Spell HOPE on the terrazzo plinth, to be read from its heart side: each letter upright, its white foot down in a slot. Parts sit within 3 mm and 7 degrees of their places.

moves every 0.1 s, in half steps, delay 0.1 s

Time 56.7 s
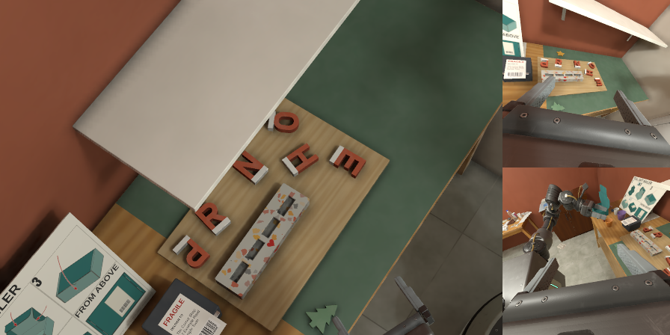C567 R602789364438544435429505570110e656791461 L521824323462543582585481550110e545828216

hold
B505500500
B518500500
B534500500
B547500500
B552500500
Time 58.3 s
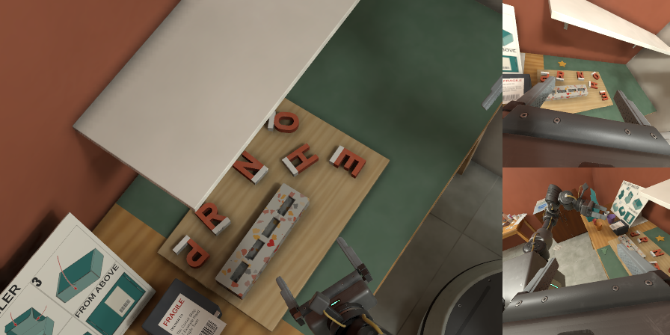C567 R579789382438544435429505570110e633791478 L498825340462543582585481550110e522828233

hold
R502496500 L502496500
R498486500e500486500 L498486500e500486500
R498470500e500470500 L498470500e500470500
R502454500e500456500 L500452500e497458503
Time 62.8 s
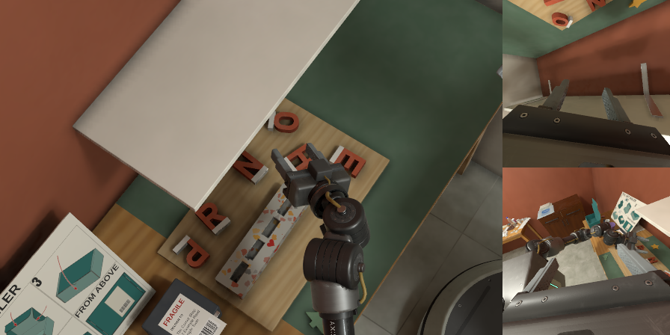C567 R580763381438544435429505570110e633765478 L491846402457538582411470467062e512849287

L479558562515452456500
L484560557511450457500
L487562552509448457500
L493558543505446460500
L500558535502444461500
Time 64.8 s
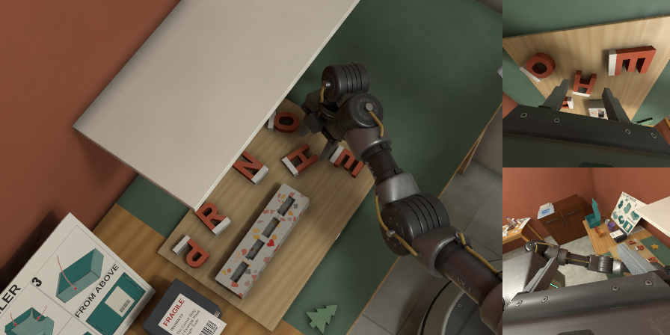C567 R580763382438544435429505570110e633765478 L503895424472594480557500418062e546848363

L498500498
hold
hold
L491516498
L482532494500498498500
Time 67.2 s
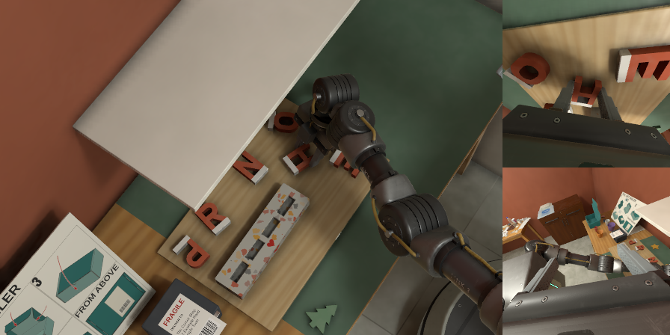C567 R580763382438544435429505570110e633765478 L499903423472594480558500418043e546848363

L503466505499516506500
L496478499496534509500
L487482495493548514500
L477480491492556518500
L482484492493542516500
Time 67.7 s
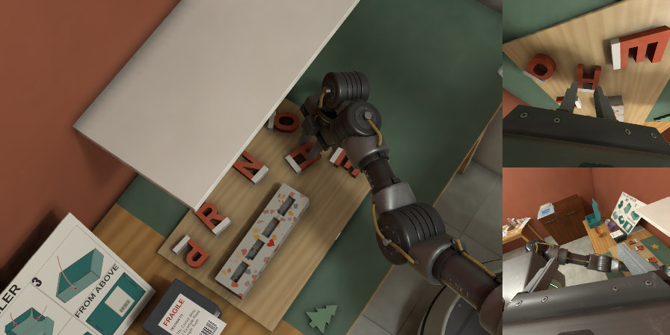C567 R580763382438544435429505570110e633765478 L499896423463592485540501408030e544852358

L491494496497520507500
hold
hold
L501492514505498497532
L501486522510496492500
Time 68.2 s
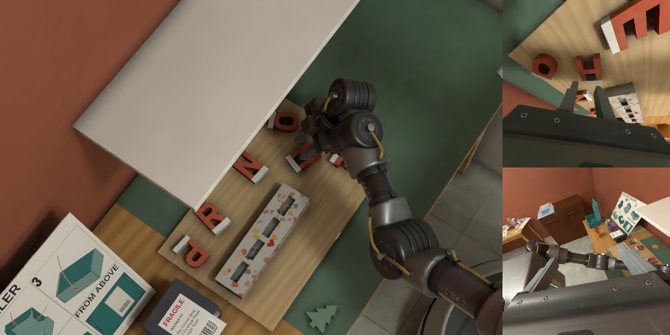C567 R580763382438544435429505570110e633765478 L496894422454588490521500402030e542856354

L500494516513482493500
L503510503509466496500
L514516499505456493500
L530514504501454487500
L536508504497464486500
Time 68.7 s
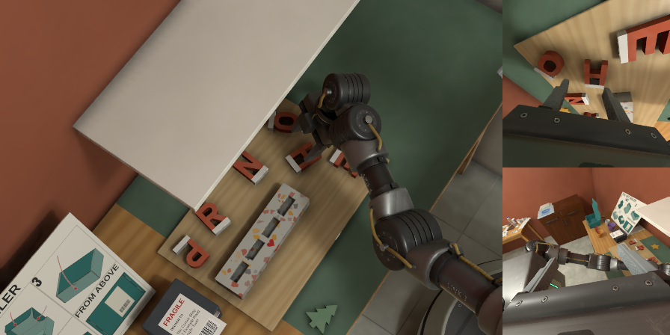C567 R580763381438544435429505570110e633765478 L497894425461592489541506409062e544852358

L532500505495476489500
L519498502496488493500
hold
hold
L500500500500500500500
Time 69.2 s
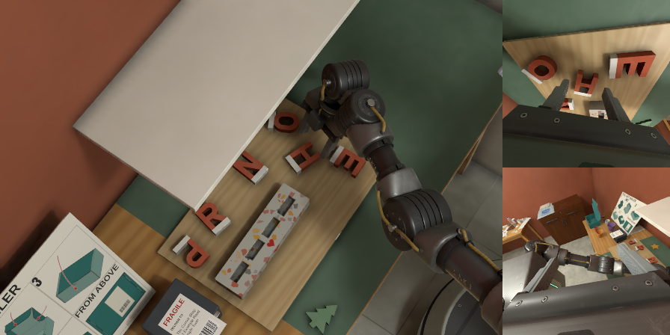C567 R580763382438544435429505570110e633765478 L503895426472594480558500419062e547847365

hold
hold
L495516495
L490532490500498500500
L487542489
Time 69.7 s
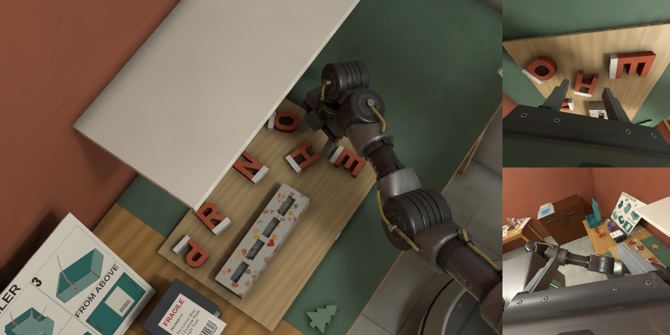C567 R580763382438544435429505570110e633765478 L503896426472594480558500419062e547847365

L488536492
L492528493
L495518495
hold
hold
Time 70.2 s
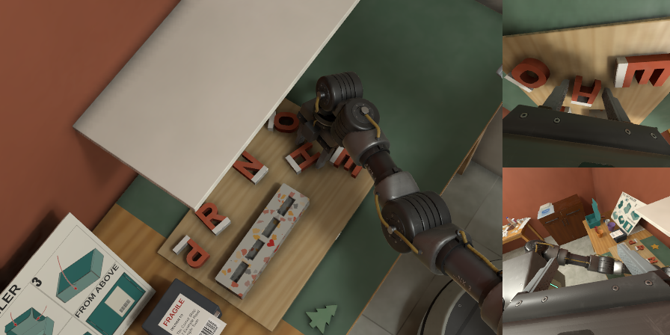C567 R580763382438544435429505570110e633765478 L500905424472594480559500419062e547848364

hold
L500500500500500500468
hold
hold
hold
hold
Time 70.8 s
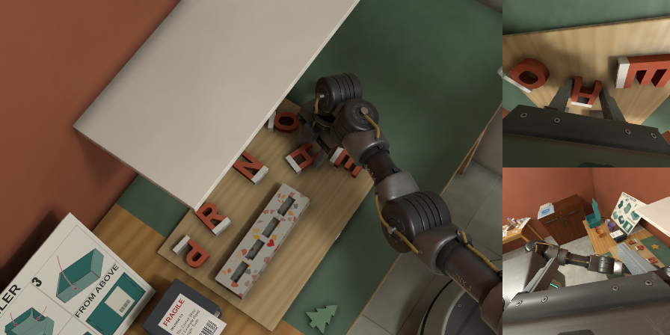C567 R580763381438544435429505570110e633765478 L500905424472594480559500419044e547848364

hold
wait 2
L502492502
L505482503
L507470505
L507464505500504502500
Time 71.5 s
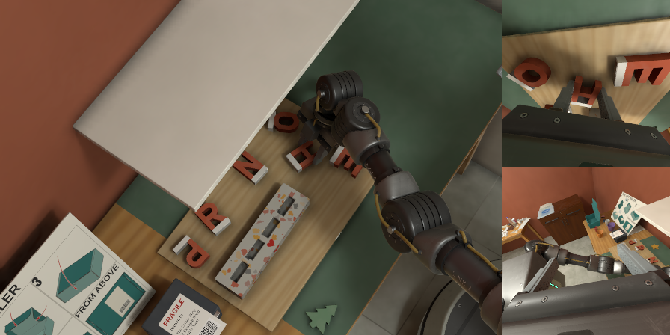C567 R580763381438544435429505570110e633765478 L501903424472594480559500419043e547848364

L501468504497518505500
L494478499496534509500
L485480495493548514500
L479478490492556518500
L472476486490560521500
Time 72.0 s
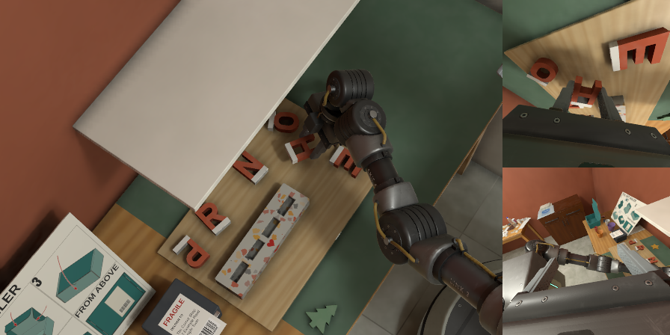C567 R580763382438544435429505570110e633765478 L499896424460591486536501407043e545852360

L469478480490560521500
L466480475488560521500
L463480471489560523500
L463480471487558523500
L462480469485558524500
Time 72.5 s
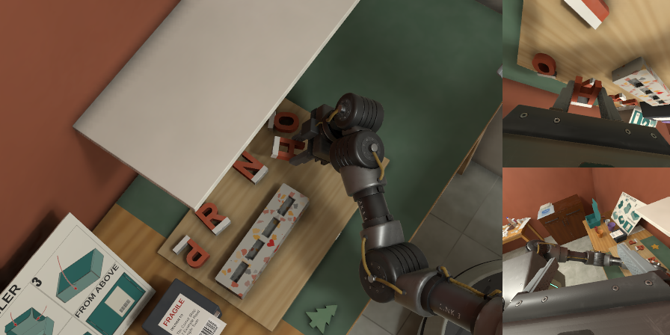C567 R580763382438544435429505570110e633765478 L491890419441580504483493402043e537860344

L462480469485558526500
L464480469485558526500
L466480467483558526500e448484423
L468480466481556527500e444472422
L467482462477556526500
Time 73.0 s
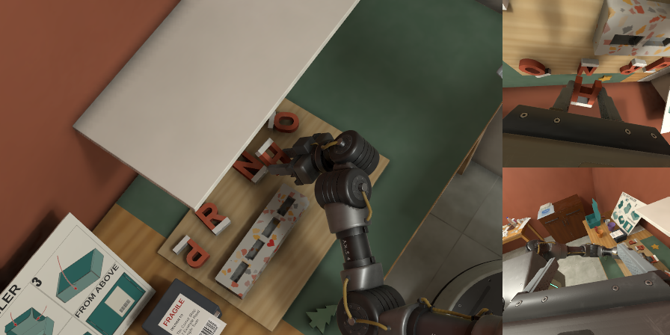C567 R580763381438544435429505570110e633765478 L483885411431567527441471424043e526861324

L473484461475554524500
L476484456473554526500
L481486453471552527500
L482484449467548528500
L484484448466546530500
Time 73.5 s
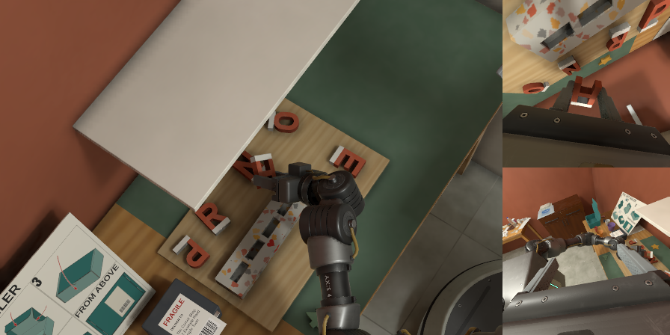C567 R580763381438544435429505570110e633765478 L477881400433560544426441468043e513850303

L489486449466544532500
L489488449464542533500
L488490447463540535500e482446436
L486492448463540537500
L486494448463538537500
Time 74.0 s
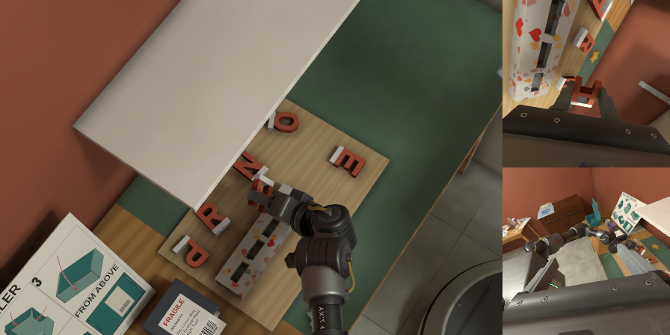C567 R580763381438544435429505570110e633765478 L474878387434556550444419517043e506837286

L487494450462536539500
L485494452462534539500
L483494452462534539500
L484496454464532539500
L482498455462530541500
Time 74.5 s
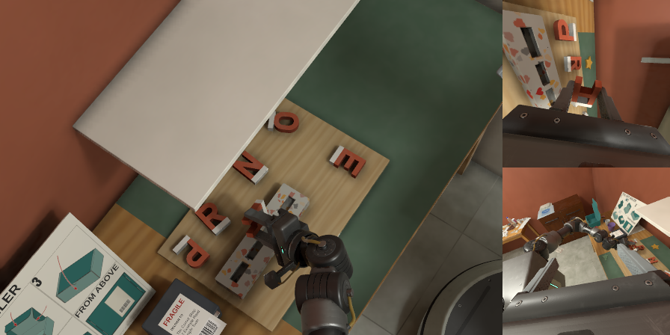C567 R580763381438544435429505570110e633765478 L470877374432551553483419557043e506828272

L482498457462526541500
L483498461462526541500
L484500463462524541500
L484500463462524541500e506490474
L484502465462522541500
